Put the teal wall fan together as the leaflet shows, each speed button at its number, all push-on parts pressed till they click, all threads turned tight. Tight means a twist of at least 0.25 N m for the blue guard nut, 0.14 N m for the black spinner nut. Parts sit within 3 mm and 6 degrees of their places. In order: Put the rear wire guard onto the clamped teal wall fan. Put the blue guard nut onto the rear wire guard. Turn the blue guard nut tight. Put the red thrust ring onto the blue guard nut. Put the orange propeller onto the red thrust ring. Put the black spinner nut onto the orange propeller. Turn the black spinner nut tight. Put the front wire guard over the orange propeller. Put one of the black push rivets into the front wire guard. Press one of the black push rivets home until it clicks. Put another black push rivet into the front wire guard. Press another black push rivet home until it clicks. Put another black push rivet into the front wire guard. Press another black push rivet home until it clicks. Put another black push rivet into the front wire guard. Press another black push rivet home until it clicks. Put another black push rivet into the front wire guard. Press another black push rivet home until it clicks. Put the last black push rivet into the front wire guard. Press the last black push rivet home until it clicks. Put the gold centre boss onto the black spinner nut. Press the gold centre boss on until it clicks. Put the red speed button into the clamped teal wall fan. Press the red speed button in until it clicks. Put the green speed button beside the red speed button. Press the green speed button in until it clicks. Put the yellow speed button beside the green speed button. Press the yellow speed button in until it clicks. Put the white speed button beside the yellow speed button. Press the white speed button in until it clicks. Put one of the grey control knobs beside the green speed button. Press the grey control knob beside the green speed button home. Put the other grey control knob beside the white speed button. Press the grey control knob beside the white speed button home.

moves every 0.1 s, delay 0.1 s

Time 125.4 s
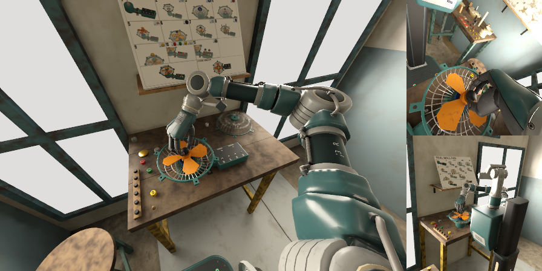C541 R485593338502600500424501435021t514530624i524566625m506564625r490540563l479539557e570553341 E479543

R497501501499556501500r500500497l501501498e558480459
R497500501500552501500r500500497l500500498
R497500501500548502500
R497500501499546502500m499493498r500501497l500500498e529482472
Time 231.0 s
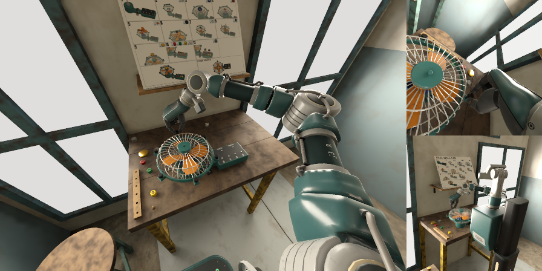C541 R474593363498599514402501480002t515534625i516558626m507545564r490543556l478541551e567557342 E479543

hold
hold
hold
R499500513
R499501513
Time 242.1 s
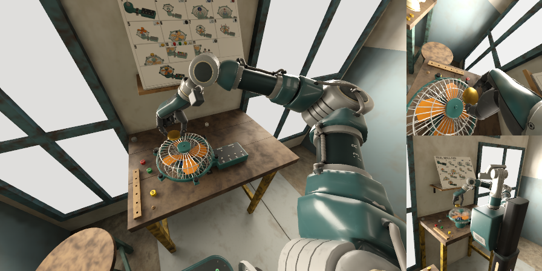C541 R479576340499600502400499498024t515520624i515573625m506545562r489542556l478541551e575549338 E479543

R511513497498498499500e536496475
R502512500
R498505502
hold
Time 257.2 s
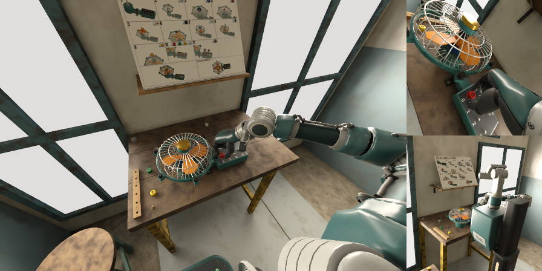C541 R522611347501600501417500556010t517531624i516566625m507545562r490543555l478542551e609560306 E479543

R486502511t499496500m500499506l501497503
R494504507i499499500r500498506l501497505
R500506503t499498500i499500500m500500506r500499504
R500509502t499499500m500500506l501500505
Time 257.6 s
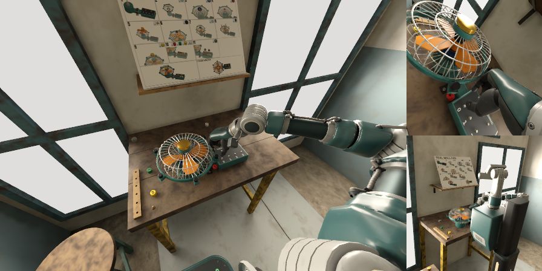C541 R517611350501600500417500556014t516527624i516567625m507544567r490541559l478539554e606559311 E479543

R499510502r500501504
R499509502m500500503
R499506502r500500502l500500502
R500503502r500500502
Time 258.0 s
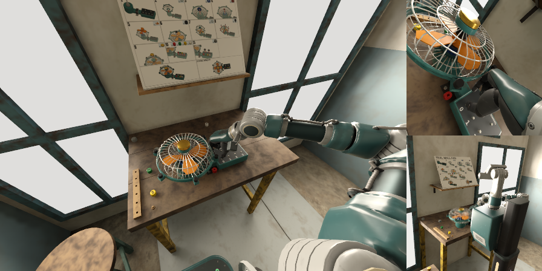C541 R517614350500600501417500556015t515526624i515567625m507544573r490541564l479539559e606560312 E479543

R500497503
R500490503r500499501
R500489502
hold
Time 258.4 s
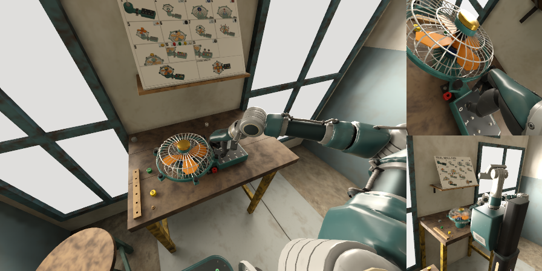C541 R517613350501600500417500556015t515526624i515567625m507544574r490541566l478539560e606559312 E479543

hold
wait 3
R500501503
R501502503
hold
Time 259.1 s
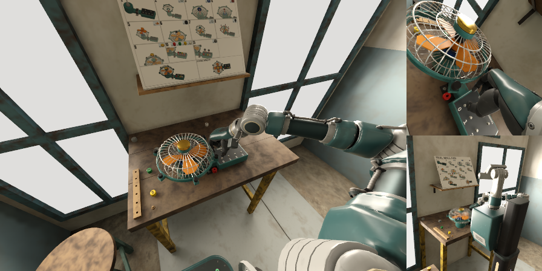C541 R517611350501600501417500556015t515526624i515567625m507544574r490540566l478539560e606559311 E479543

hold
hold
R501500501t500496500i500504500
R504500498499500502500t500490500i500510500
R508500494497499503500t500485500i500514500
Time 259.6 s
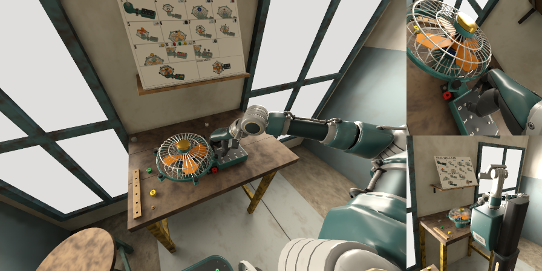C541 R518612350501600500417500556016t515525624i515568625m507544574r490540566l478539560e606560311 E479543

R510501491496498504500t500483500i500516500
R511502488495498505500t500483500i500517500
R511503485494498507500t500488500e528519431
R510503484493497507500e529520430
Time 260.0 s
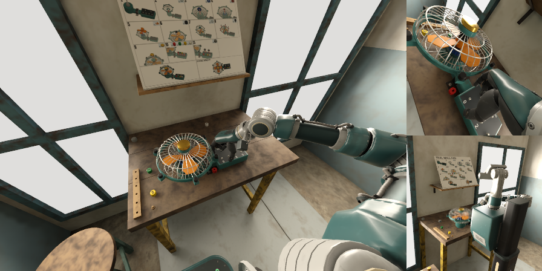C541 R522612345496600496416499554045t515506624i515588625m507544574r490540566l478539560e610561304 E479543

R508503484493497508500
R508504484493496507500
R507504484493496507500
R505504486494496506500
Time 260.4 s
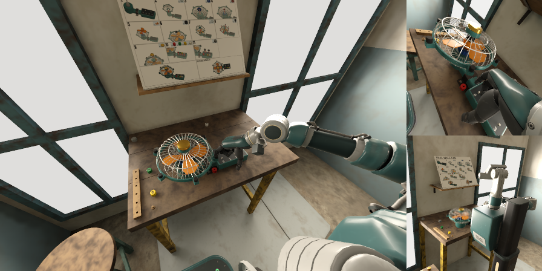C541 R526613337485598486414494551055t515499624i515594625m507544574r490540566l478539560e615565293 E479543

R502505489495497505500
R498507493
R495508497
R493508499
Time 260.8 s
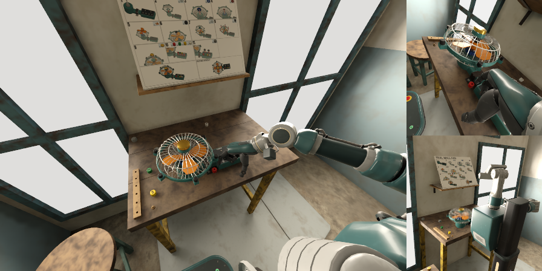C541 R528615332480596481414492550055t515499624i515594625m507544574r490540566l478539560e617566289 E479543

R492508500
R492508500
R491507502
R491505505
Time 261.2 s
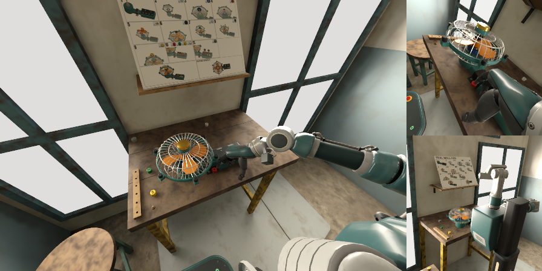C541 R527618331480596481414492550055t515499624i515594625m507544574r490540566l478539560e617566290 E479543

R491504507
R492504508
R492504507
R493503505
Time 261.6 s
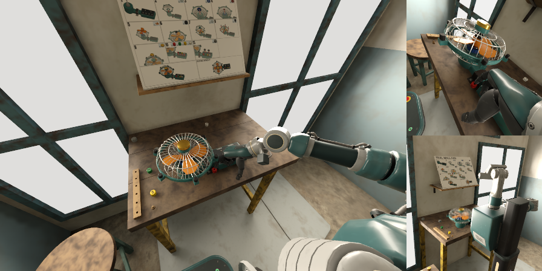C541 R525620332481596481414492550055t515499624i515594625m507544574r490540566l478539560e616565293 E479543

R494502504
hold
hold
hold
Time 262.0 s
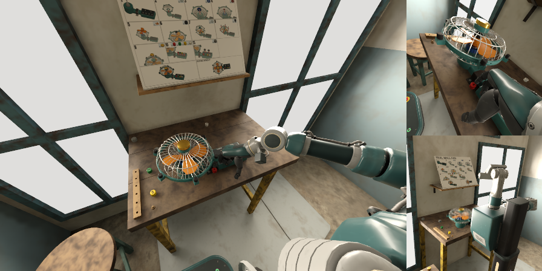C541 R524620333481596481414492550055t515499624i515594625m507544574r490540566l478539560e615564295 E479543

hold
hold
R496502501
R496502500
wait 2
R496501502
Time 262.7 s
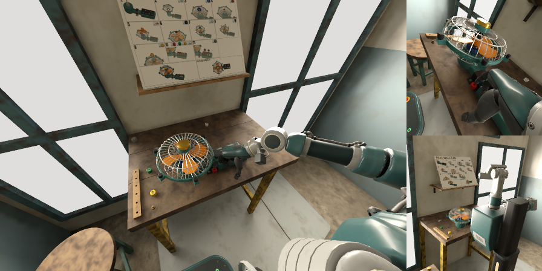C541 R524620333481596481414492550055t515499624i515594625m507544574r490540566l478539560e615564294 E479543

hold
R496503503
R496505503
R496506503
R496505502
R496504502
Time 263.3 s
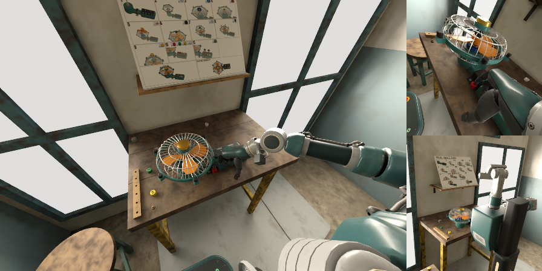C541 R524622333481596481414492550055t515499624i515594625m507544574r490540566l478539560e615564295 E479543

R496504502
R496504502
R497504501
R497501502
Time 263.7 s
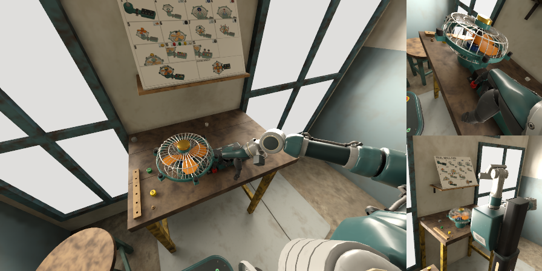C541 R524623333481596481414492550055t515499624i515594625m507544574r490540566l478539560e615564295 E479543

R497501502
hold
hold
hold
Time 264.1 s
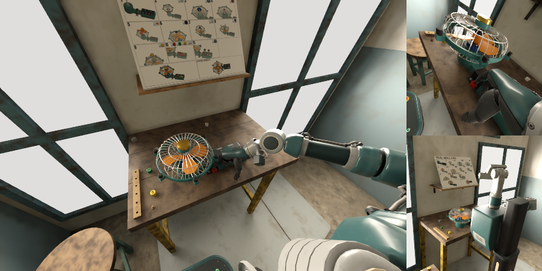C541 R524623334481596481414492550055t515499624i515594625m507544574r490540566l478539560e615564295 E479543

hold
R497502501
R498502500
R498502498
R499503496
R500503495
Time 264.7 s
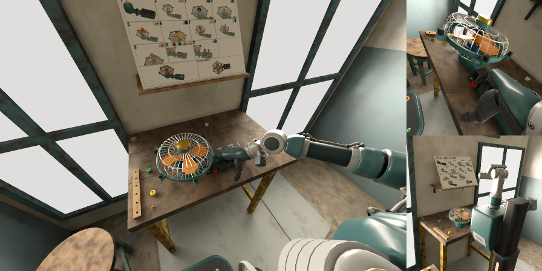C541 R525623333481596481414492550055t515499624i515595625m507544574r490540566l478539560e615564294 E479543

R501503494
R502503493499498500500
R503503492
R504503493i500497501
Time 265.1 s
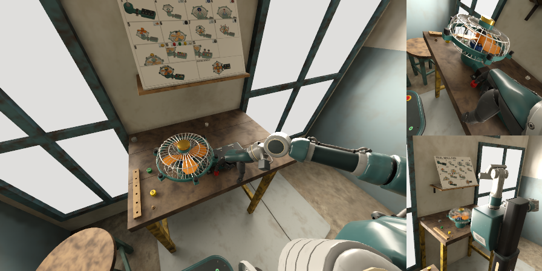C541 R527623330480596481414492550056t515499624i515596625m507544574r490540566l478539560e616565291 E479543

R505503494
R506503495
R507503496i499496501
R506503497
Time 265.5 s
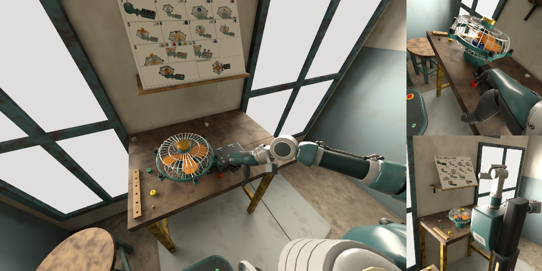C541 R531623326480596481414492550056t515499624i515596625m507544574r490540566l478539560e618567283 E479543

R504503499i499495500
R502503500
R500503501i500495500
hold
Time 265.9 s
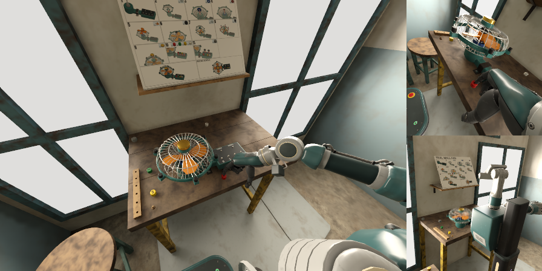C541 R534623326480596481414491550055t515499624i514595625m507544574r490540566l478539560e619567281 E479543

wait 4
Ri501497501
hold
hold
R494500503500498500500t500501500
R495493502t500502500i500498500
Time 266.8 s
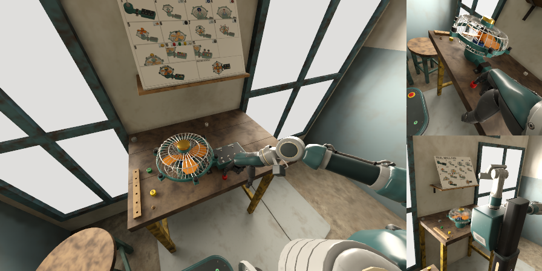C541 R534623326480596482414491550054t515499624i515593626m507544574r490540566l478539560e619567280 E479543

R496484502500496500500t500505500i500496500l500500499
R495480501502492501500t500511501i500491501m500500497r500501498l500500497
R494480501506487503500t500502500i499500500m500500501r500500501l501500500
R493485501513479505500t500504500i499497499r500500501
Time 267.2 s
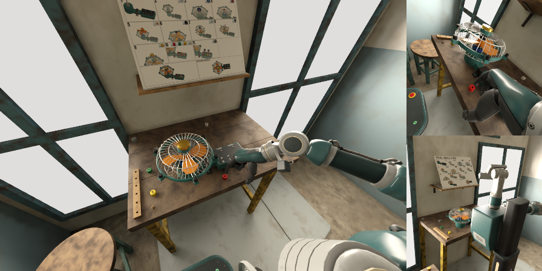C541 R534616325480596483411489545043t515507625i516586626m507544572r490541565l478539558e619567279 E479543

R493489500519471506500t500507500i500494499
R492494500523465506500t500510500i500491500
R491495500525462506500t500509500i500488500e502522460
R490497501526461504500t500509500i500495500e501522467
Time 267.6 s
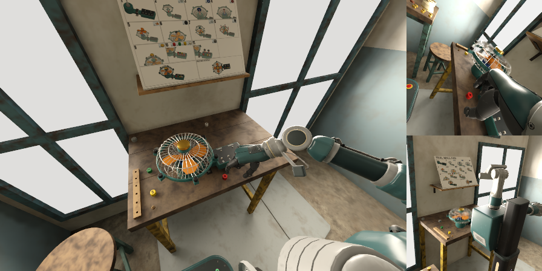C541 R533612325475597501403475504033t515514625i515579626m507544575r490540566l479539559e619569279 E479543

R488497502527461502500t500503500i500494500
R484498505527463499500t500503500
R482499508525466497500t500502499i500496499
R482503510521472496500t501511498i501489498m500500497r500500498l500500498
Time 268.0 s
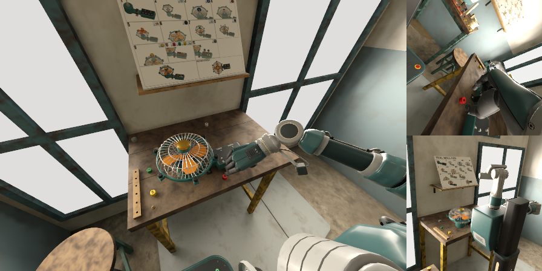C541 R529611326469592522416484449023t515520625i515572626m507544575r490540566l479539559e617569286 E479543

R483508510516479496500t500502500i500499500m499500500r500499500l500500501
R487514507509487497500i500503501r500500501l500500501
R491517504504493499500r500500501l500500501
R495512502t500498500
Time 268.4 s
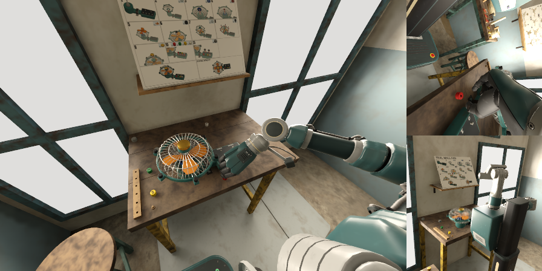C541 R524615329467589532430500428019t515524624i515570626m506544574r490540566l479539560e614564296 E479543

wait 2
R495500501
hold
R495503502499497500500
R495506502
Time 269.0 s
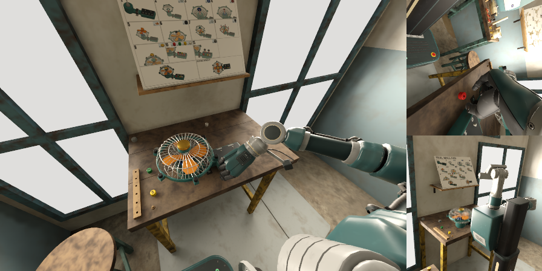C541 R524617329467588533431501428021t515522624i515571626m506544575r490540566l479539560e614564296 E479543

R495510502
R496513502498497500500
R496514502
R495512502
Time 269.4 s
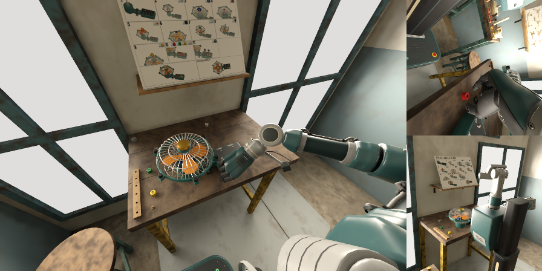C541 R524621329466589531432500427021t515522624i515571626m506544575r490540566l479539560e613564298 E479543

R495509501
R495506501
hold
hold
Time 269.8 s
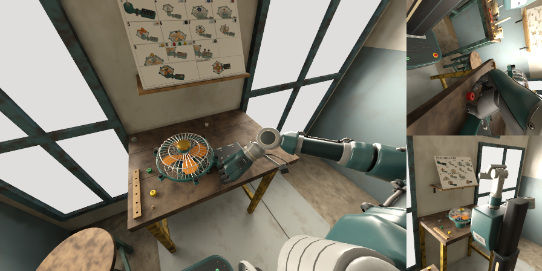C541 R524624329466589531432500427021t515522624i515571626m506544575r490540566l479539560e613563299 E479543

hold
R496502502
R496503502
R496504501
R496503501
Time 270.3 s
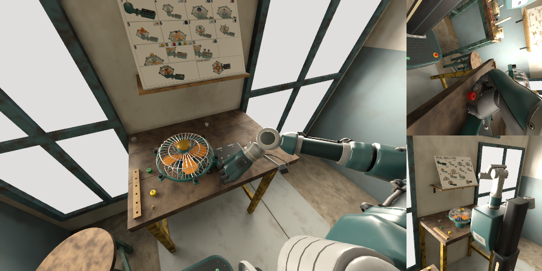C541 R524625329466589531432500427021t515522624i515571626m506544575r490540566l479539560e613563299 E479543

R496501501
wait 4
Ri499500499
hold
R496501501
R497500501499499501500t500505500i500496500
Ri500497500
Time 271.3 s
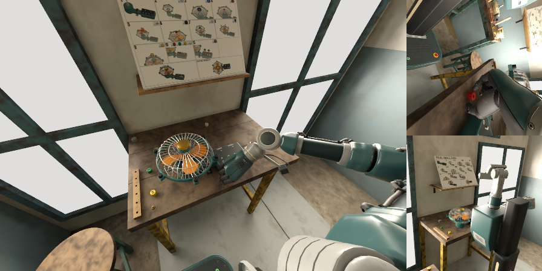C541 R525625329466589531432500427020t515522624i515571625m506544575r490540566l479539560e613564299 E479543

Rt500505500i500497500
R495501502t500504500i500496500
Rt500504500
Rt500504500i500496500
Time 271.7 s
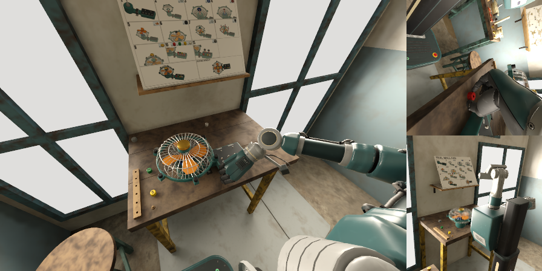C541 R525625329466589531431499428012t515529624i515567625m506544574r490540566l479539560e614564298 E479543

Rt500504500i500496500
Rt500504500i500496500
Rt500499500i499500500
Rt500504499i500496499m500500499r500500499l500500499
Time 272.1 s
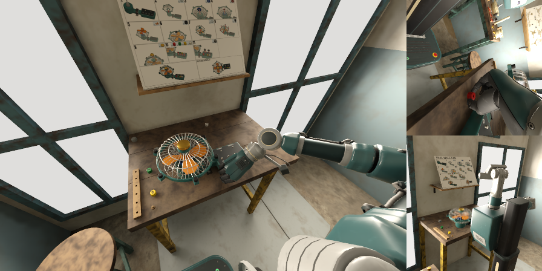C541 R525625329466589531431499428007t515532625i515564626m506544574r490540566l479539560e613564298 E479543

Rt501509497i502492497m500500497r500500497l500500497
Rt501513496i502488496l501500497
Rm500500497r500500497
Rt501512496i501489497m500500497r500500497l501501497
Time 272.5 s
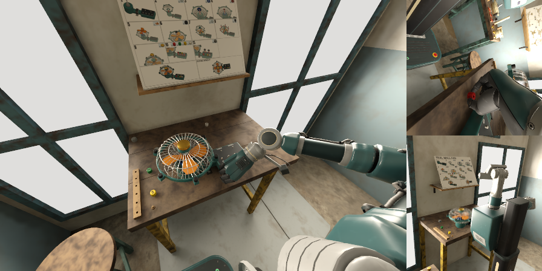C541 R525625329466589531431499428005t515533624i516562625m506544572r490540563l479539557e613564298 E479543

Rm500500497r500500497
Rm500500497r500500497l500500498
Ri502488496m500500497r500501497l500500498
Rm500500497l500501498
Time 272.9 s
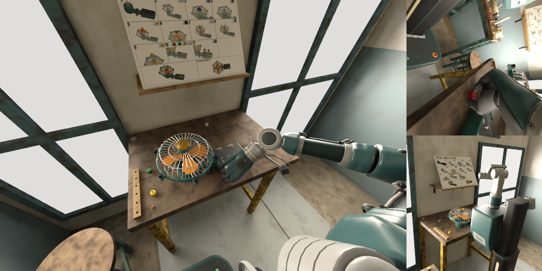C541 R525625329466589531431499428005t515534624i515563625m506544567r490540559l479540554e613564298 E479543

Rm500500497r500501498l500501498
hold
Rt501512496m500501497r500501498l500501499
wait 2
R496495501r499502499
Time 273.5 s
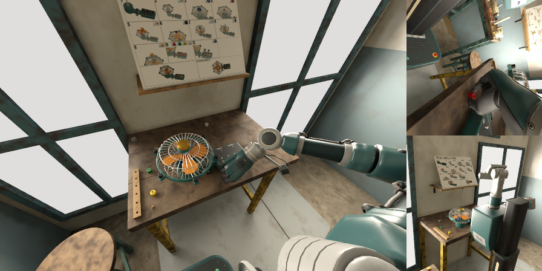C541 R525625329466589531431499428005t515534624i516562625m506545563r490542556l478542551e613564298 E479543

R497490501
R503490502496500501500
R510493504492503503500
R519493507487506504500
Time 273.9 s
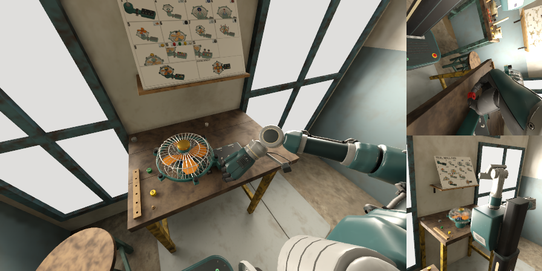C541 R527621329466589529430497429005t515534624i516562625m506545563r490543556l478542551e615565295 E479543

R525492509484509504500
R527493512481511504500
R526494514480512504500
R524495517480513503500
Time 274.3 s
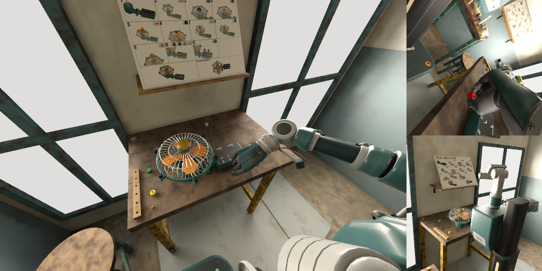C541 R538618332465593514421479443005t515534624i516562625m506545563r490543556l478542551e616566290 E479543

R523497518480514502500
R522498519480514501500
R522499520479514500500
R521499521479514499500
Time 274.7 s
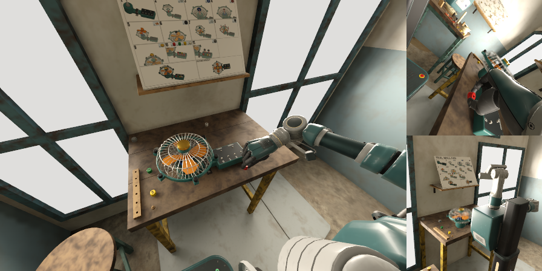C541 R547616337465593496412465468005t515534624i516562625m506545563r490543556l478542551e616565292 E479543

R521500522479514498500
R521501522480515497500
R522502522480515496500
R522502522480514496500
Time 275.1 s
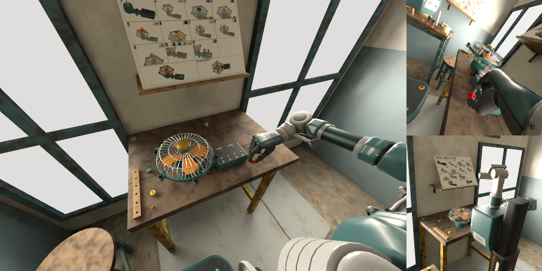C541 R555616343466592479407464494005t515534624i516562625m506545563r490543556l478542551e614564295 E479543

R522502522480514495500
R522503522479514494500
R523503522479513493500
R523504522480513492500
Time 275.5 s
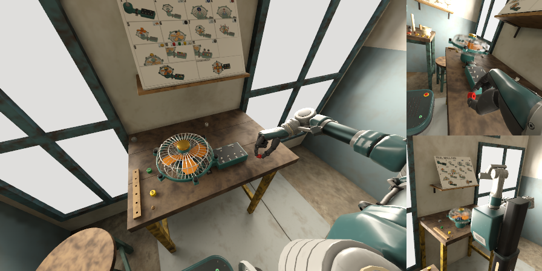C541 R564616350466586461406473522005t515534624i516562625m506545563r490543556l478542551e612563301 E479543

R523505522481512492500
R521509520482511492500
R518514517485509493500
R512519512490505495500
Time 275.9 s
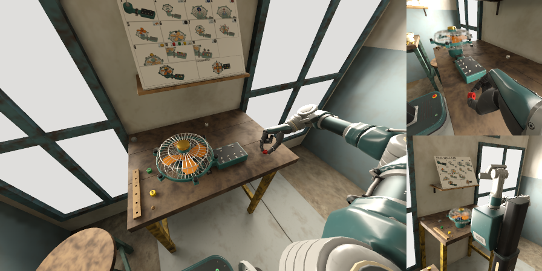C541 R573617357468577445410493543005t515534624i516562625m506545563r490543556l478542551e607563309 E479543

R507520507495502497500
R504514505
hold
hold
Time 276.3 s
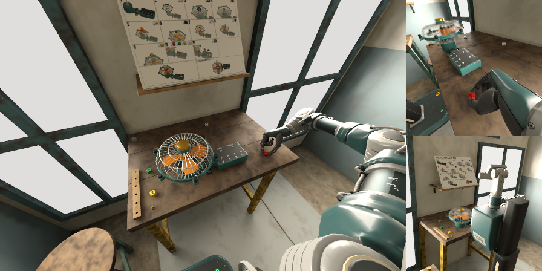C541 R576623359469574440412502548005t515534624i516562625m506545563r490543556l478542551e604564314 E479543

hold
R502502504
R502503504
R502504503
R503504503
R502501503
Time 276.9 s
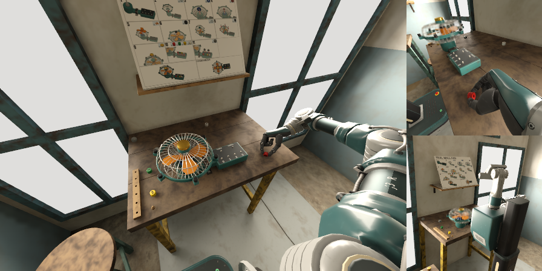C541 R575624359469574441412501548005t515534624i516562625m506545563r490543556l478542551e604564314 E479543

hold
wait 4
Rt502510497i502490497
R503502504t501504499i501496499
Rt500499500i500501500
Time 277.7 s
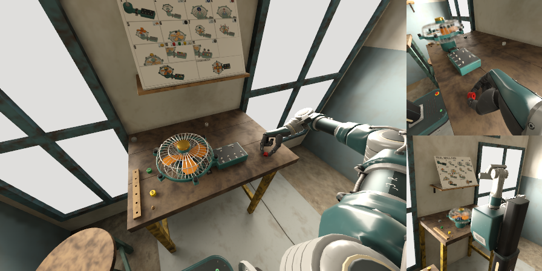C541 R575624359469574441412501548006t516534624i516563625m506545563r490543556l478542551e604564314 E479543

hold
Rt500499500i500501500
Rt500498500i500502500
Rt500495500i500504500m500500501
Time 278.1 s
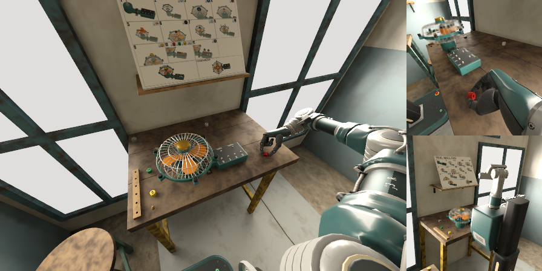C541 R575624359469574441412501548009t516531624i516565625m506545563r490543556l478542551e604564314 E479543

Rt499493500i499506500m500499505r500499502l500498504
Ri499503500m500499506r500498506l500499503
Rt500496500m500500506r500499504l501497504
Ri500501500m500501504r500499506l501499504
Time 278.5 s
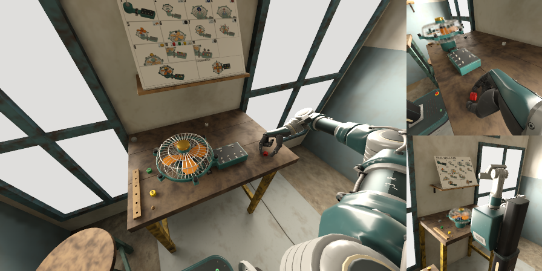C541 R575624359469574441412501548017t515525624i515570625m506544568r490541560l478540554e604564314 E479543

Rm500501503r500499505l501499504
Rm500500502r500498503l500501503
Rm500500502r500500502l500500502
Ri500499500r500500501
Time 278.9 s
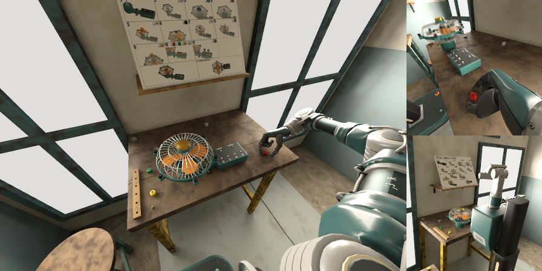C541 R575624359469574441412501548019t515524624i515571625m506544572r490540565l478539559e604564314 E479543

Rm500500502
hold
Rm500499501
Rm500499501
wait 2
R502491503
R502481503t500499500i500501500
R502476503502500499500
